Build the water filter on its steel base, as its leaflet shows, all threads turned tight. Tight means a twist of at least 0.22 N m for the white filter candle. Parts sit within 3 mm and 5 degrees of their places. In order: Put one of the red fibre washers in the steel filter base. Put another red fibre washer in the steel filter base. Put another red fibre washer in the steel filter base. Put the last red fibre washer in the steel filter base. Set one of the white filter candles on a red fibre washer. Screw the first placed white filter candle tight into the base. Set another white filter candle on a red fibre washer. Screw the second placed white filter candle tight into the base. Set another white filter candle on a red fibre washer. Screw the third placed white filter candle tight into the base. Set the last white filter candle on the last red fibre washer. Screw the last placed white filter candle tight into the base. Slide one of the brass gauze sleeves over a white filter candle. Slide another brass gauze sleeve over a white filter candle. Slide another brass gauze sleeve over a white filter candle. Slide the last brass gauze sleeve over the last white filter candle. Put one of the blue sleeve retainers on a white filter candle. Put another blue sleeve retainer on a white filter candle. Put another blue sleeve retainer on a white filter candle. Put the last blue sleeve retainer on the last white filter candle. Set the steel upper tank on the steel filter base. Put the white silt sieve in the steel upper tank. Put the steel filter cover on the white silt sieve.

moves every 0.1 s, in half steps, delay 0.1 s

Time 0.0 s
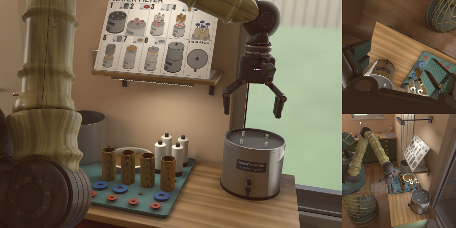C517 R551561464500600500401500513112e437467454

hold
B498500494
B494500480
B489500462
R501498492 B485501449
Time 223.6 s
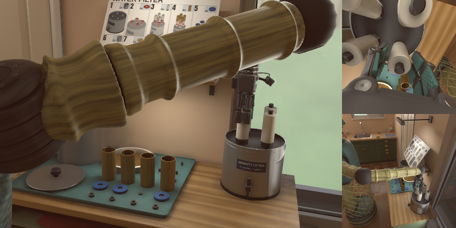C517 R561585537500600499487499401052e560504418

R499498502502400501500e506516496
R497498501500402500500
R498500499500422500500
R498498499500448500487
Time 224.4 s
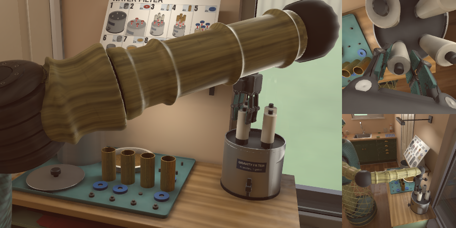C517 R561584537500600500571500429041e561506418

R498500499500500500497
Re503508499
hold
hold
R498500499500526500500
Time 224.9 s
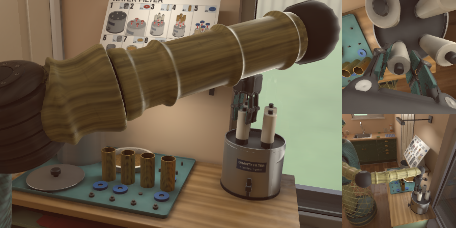C517 R561584537500600500571500429041e561507418

R498500499500556500500
R498500499500580500500e498492499
R498500499500594500500
R497500501500600500500e497490503
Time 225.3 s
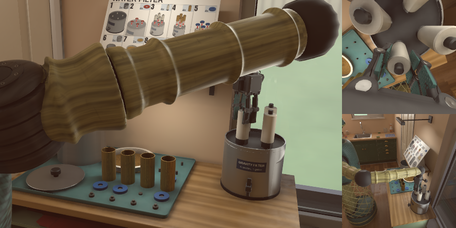C517 R561585537500600500522500402041e560505418

R497500501500604500500
R497500501498604499500e494486504
R497500501498602499500
R497500501500602500500e494484504
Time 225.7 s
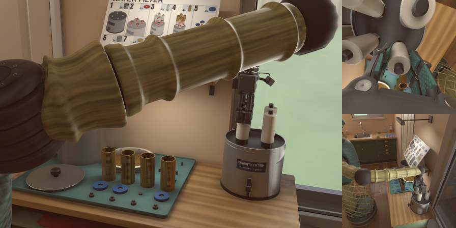C517 R561585537500600500446500416041e559501419

R498500499500602500500
R498500499500604500500e493484506
R497500501498604499500
R497500501498602499500e490484507
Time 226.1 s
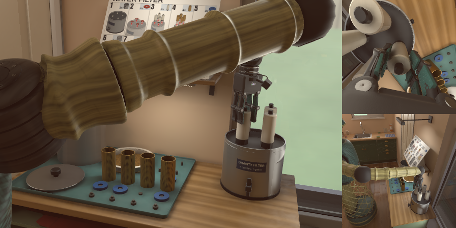C517 R561585537500600500405500470041e557497420

R497500501500602500500
R497500501500602500500e491482505
R497500501500604500500
R497500501500604500500e488480508
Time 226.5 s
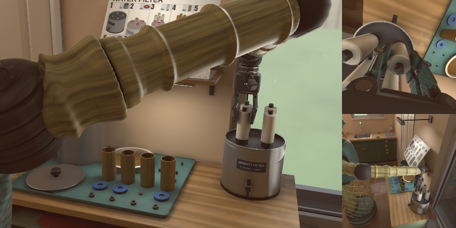C517 R561585537500600500411500546041e555493421

R497500501500602500500
R497500501500602500500e487478509
R497500501500602500500
R497500501499602502500e486480511
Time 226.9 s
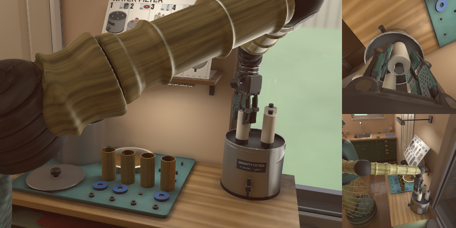C517 R561585536501600500470500595041e552488423

R497500503499602502500
R497500503498596499500e483480514
R497500503498588499500
R497498503500576500500
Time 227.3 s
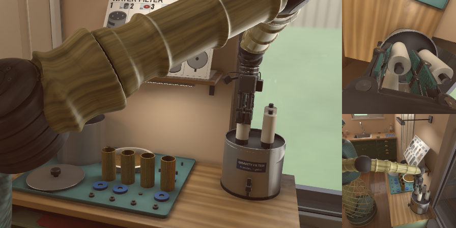C517 R562585536500600500550500586041e549483425

R497498503500560500500e488484508
R497498503500534500500
hold
R497498501502504501500
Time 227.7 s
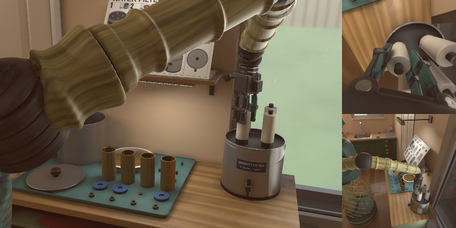C517 R562585536501600500572500569041e547481426

hold
R497498503500502500512
hold
hold
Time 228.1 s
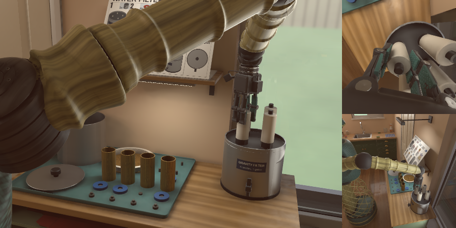C517 R561585537500600500573500569054e547481427

hold
R501496498
R501484498
R496466498
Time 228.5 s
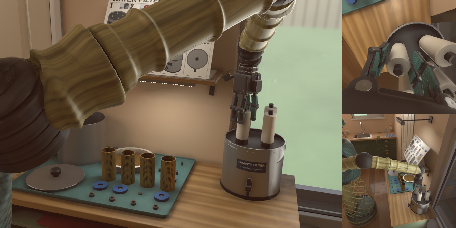C517 R561584537500600500573500568053e547480426

R490442493500494500500
R482428485502488501500e502472466
R464436468503482503500e511472446
R449454453504476506500e518474436
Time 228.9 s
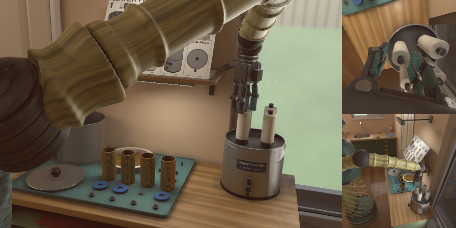C517 R557571533499600501567499574053e547474418

R434484448507472510500e523486436
R424516450506468511503e526504444
R421536456506466511500e528518458
R425544462504466511507e527526469
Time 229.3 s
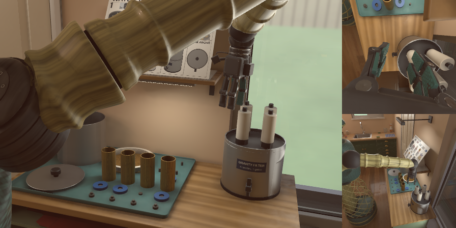C517 R544571523493600505551499586057e552474406

R426552464502464510500
R426556469501464507504
R422558478499464502500
R421562491499464497504e494514537
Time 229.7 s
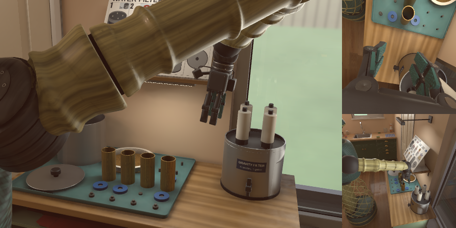C517 R528582516487599504526500597066e555478406

R421566506499466493500e484514559
R424566523500466491500e468510580
R429566540500468489500e458510593
R433566551501470487500e450514600
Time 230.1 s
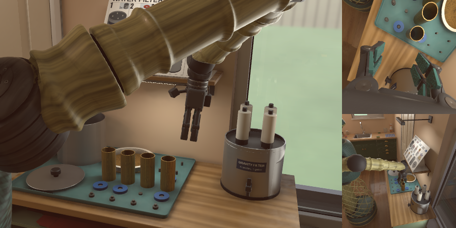C517 R511597518492600500499500600070e548480422

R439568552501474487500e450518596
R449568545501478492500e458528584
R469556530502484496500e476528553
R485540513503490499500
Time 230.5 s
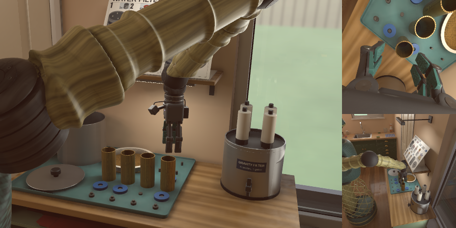C517 R498613529500600499479501598070e539486440

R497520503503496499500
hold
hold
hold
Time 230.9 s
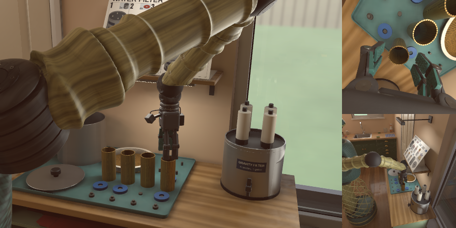C517 R498616530500600500477500597070e539487442

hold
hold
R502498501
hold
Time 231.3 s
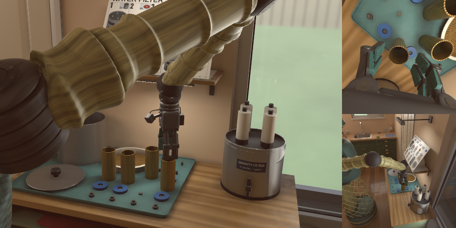C517 R498616530500600500477500597070e539487442

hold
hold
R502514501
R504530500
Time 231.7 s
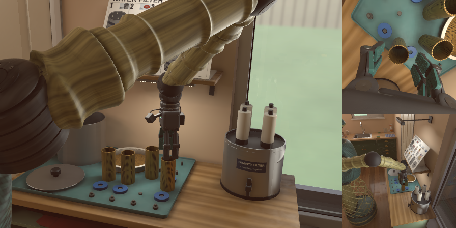C517 R499617530500600500477500597070e539487442

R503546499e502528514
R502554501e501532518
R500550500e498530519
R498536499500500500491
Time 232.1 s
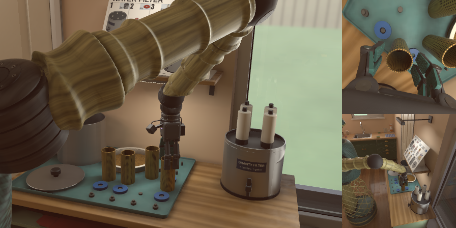C517 R499628530500600500477500597070e539494446

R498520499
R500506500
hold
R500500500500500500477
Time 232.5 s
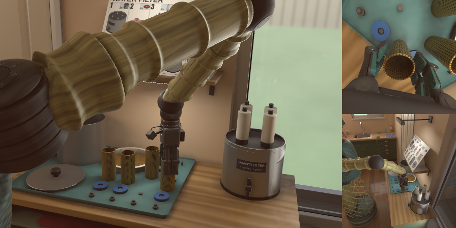C517 R499630530500600500477500597061e539495447

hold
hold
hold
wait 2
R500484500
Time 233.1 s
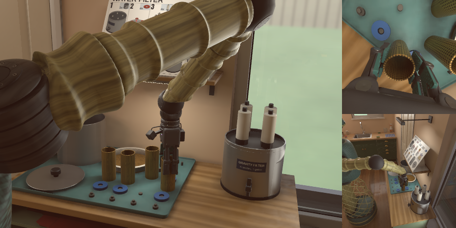C517 R499630530500600500477500597048e539495447

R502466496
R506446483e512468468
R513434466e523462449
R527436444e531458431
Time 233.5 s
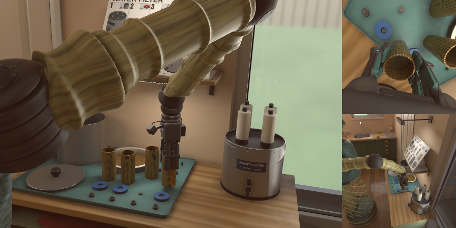C517 R501620526500600500477500597048e541488440

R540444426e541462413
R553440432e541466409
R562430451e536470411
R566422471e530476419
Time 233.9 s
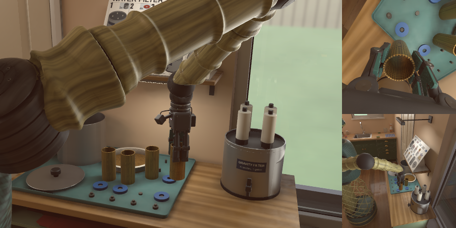C517 R510608514500600501477499597048e550480420

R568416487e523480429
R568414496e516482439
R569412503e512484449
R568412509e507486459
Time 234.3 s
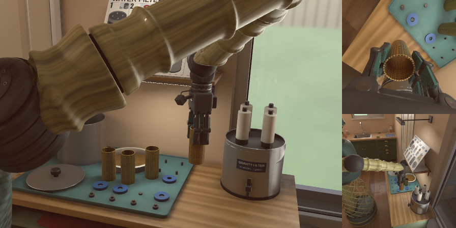C517 R527587511500600500477500597048e554477406

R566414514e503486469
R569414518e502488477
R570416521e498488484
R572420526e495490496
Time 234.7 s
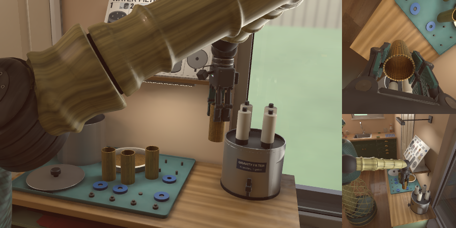C517 R541571514500600500477500597048e555474400

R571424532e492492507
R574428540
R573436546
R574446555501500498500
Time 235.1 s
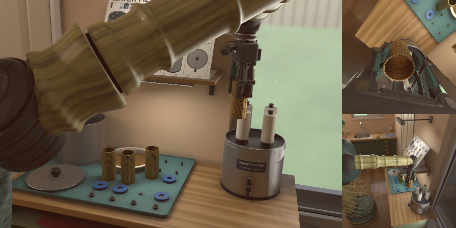C517 R559553522499600499477500597048e553473405

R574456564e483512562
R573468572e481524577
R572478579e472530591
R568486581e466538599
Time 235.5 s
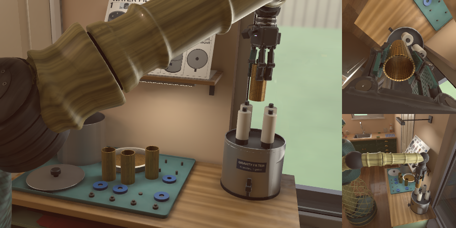C517 R574545536499600499477500597048e548478421

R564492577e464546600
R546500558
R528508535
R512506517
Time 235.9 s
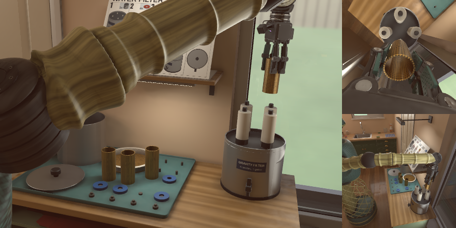C517 R586545551500600499477500597048e541487439

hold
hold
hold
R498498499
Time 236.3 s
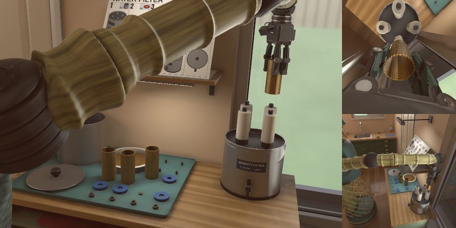C517 R587545551500600500477500597048e541487440

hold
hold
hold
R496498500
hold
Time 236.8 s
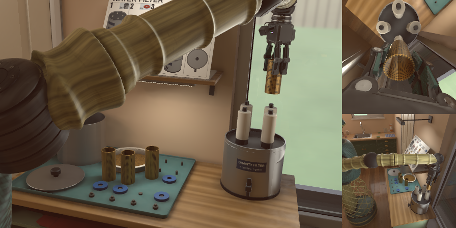C517 R587545551500600500477500597048e541487440

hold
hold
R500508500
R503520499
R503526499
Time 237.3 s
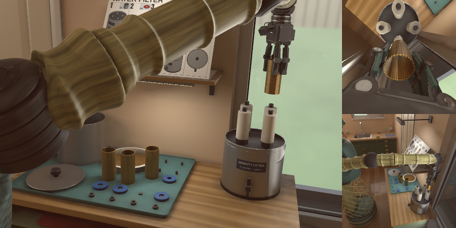C517 R587546551500600500477500597048e541488440

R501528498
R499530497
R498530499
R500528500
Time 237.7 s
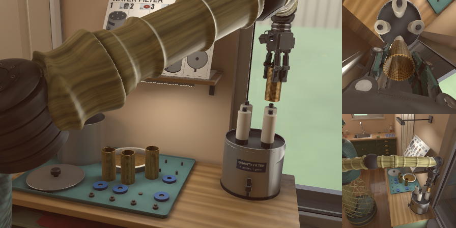C517 R587553551500600500477500597048e542490439

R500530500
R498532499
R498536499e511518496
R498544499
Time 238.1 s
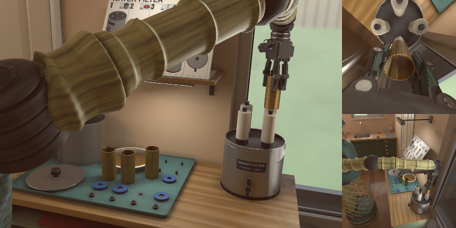C517 R588560551500600500477500597048e544493439

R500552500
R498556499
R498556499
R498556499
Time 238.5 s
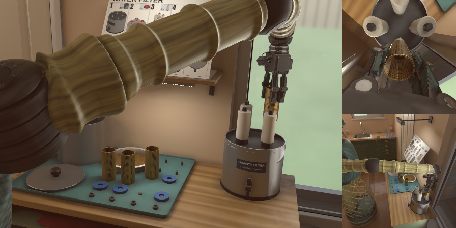C517 R588574551500600500477500597048e545497440

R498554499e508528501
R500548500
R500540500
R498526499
